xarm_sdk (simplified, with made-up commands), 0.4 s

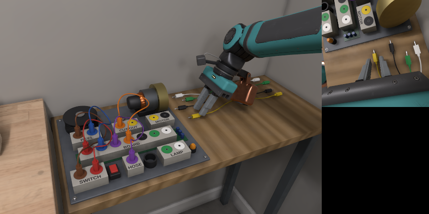R 640 153 25, -10 44 -89, 98 21 0, 24. Camera 52 408 461, 80 -18 -57, -18 -98 5
arm.set_servo_cartesian([640.0, 153.3, 25.1, -179.8, -27.1, 101.9])
arm.set_gripper_position(182)

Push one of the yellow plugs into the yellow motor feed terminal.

arm.set_servo_cartesian([638.3, 160.2, 10.1, -179.8, -27.1, 101.9])
